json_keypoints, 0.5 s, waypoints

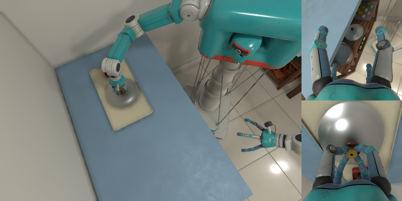R 326 -584 62, 0 -1 -100, -32 -95 1, 18, tips 0 -16 121, 16 0 122, 0 15 121, -15 0 122. L 438 95 68, -14 -78 -61, -95 -7 31, 126, tips 0 73 123, 73 0 123, 0 -73 123, -73 0 123. Base. Camera 749 -242 965, -39 -16 -91, -25 97 -6
{"right": {"points": [325.9, -583.0, 182.5, 331.9, -566.1, 62.3, 319.7, -601.8, 62.6], "thumb": [0.0, -16.2, 121.0], "index": [15.9, 0.0, 121.6], "middle": [0.0, 14.8, 121.4], "ring": [-15.0, 0.0, 121.7]}, "left": {"points": [454.6, 189.1, 140.5, 368.4, 90.1, 90.3, 506.9, 100.5, 45.0], "thumb": [0.0, 72.7, 123.1], "index": [72.8, 0.0, 123.1], "middle": [0.0, -72.8, 123.1], "ring": [-72.8, 0.0, 123.1]}, "base": [0.0, 0.0, 0.000]}

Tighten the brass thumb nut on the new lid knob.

{"right": {"points": [325.9, -583.3, 186.7, 333.1, -561.3, 66.6, 317.0, -605.8, 66.8], "thumb": [0.0, -21.7, 121.7], "index": [21.3, 0.0, 121.9], "middle": [0.0, 20.1, 121.9], "ring": [-20.0, 0.0, 121.9]}, "left": {"points": [455.0, 188.2, 140.4, 368.9, 89.3, 90.1, 507.4, 99.6, 44.8]}}
